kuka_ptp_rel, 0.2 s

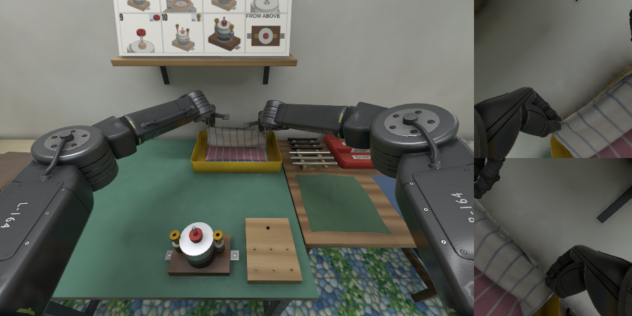R joints 104 16 -120 63 -121 41 -107, 752 -97 107, 31 -1 -95, 95 0 31, 0, tips 14 38 102, 17 50 105, 4 49 105, -11 44 103, -23 46 92. L joints 94 17 -98 57 53 -48 57, 766 97 125, 31 0 -95, -95 1 -31, 2, tips 11 -35 105, 16 -44 106, 3 -55 104, -11 -44 103, -23 -45 92. Torso joints 598. Base. Head 0 40. Camera 140 0 477, 76 0 -65, 0 -100 0

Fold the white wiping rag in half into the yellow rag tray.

R: PTP_REL {A1 -0.38, A2 -0.86, A3 0.25, A4 -2.40, A5 0.94, A6 -0.77, A7 -1.60}
L: PTP_REL {A1 -0.21, A2 -1.66, A3 0.57, A4 -3.84, A5 0.96, A6 1.26, A7 -2.24}
L: GRIP(0.4)
